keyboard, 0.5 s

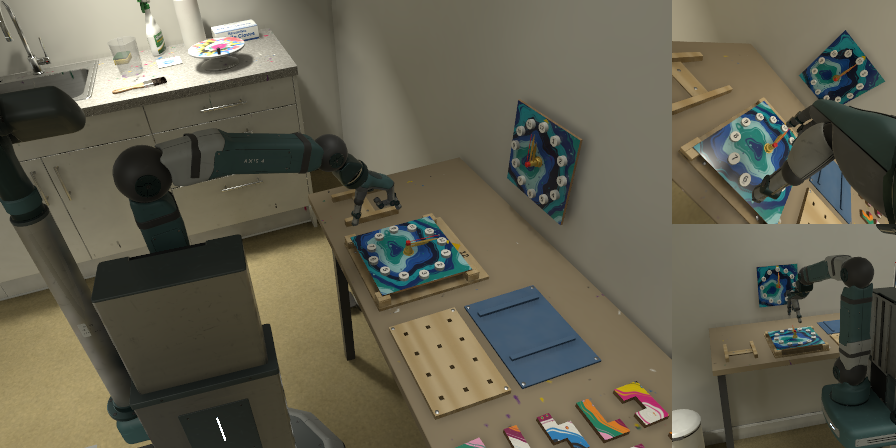R 36 717 961, 0 100 0, 89 0 45, 72, tips 15 -12 123, 16 106 124, 6 43 74. Base. Camera 872, -5 61 79, 100 9 0

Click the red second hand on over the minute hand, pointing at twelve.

esc
